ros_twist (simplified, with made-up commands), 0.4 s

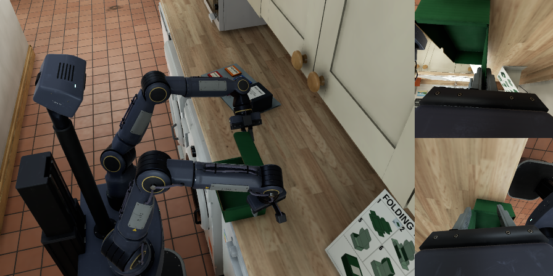R 519 -188 147, 7 26 -96, -97 -21 -12, 58. L 551 73 166, -1 -72 -69, 100 -3 1, 8. Base. Camera 233 -860 1164, 12 71 -69, 98 -21 -5

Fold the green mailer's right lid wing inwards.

right_twist: {linear: {x: 0.183, y: 0.007, z: 0.046}, angular: {x: 0.32, y: 0.25, z: -0.47}}
right_gripper: {position: 0.058}
left_twist: {linear: {x: 0.001, y: 0.000, z: 0.000}, angular: {x: 0.00, y: 0.00, z: 0.00}}
left_gripper: {position: 0.000}
cmd_vel: {linear: {x: 0.000, y: 0.000}, angular: {z: 0.000}}
